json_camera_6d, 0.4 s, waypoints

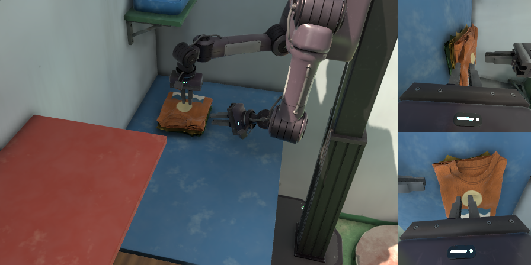R -44 -120 1509, 1 68 74, -98 -13 13, 13. L 56 -50 1502, -87 -3 49, -25 -84 -48, 17. Base. Camera 987, 2 -77 -64
{"right": {"position": [-0.044, -0.120, 1.509], "rotation": [-0.184, 0.724, -0.665, -0.983, -0.129, 0.131], "gripper": 0.013}, "left": {"position": [0.056, -0.050, 1.502], "rotation": [-0.427, 0.540, -0.725, -0.247, -0.841, -0.481], "gripper": 0.017}, "base": [0.000, 0.000, 0.000]}

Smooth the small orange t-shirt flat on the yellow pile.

{"right": {"position": [-0.059, -0.119, 1.524], "rotation": [-0.184, 0.735, -0.652, -0.983, -0.131, 0.129], "gripper": 0.013}, "left": {"position": [0.057, -0.050, 1.502], "rotation": [-0.428, 0.540, -0.725, -0.247, -0.841, -0.481], "gripper": 0.017}, "base": [0.000, 0.000, 0.000]}
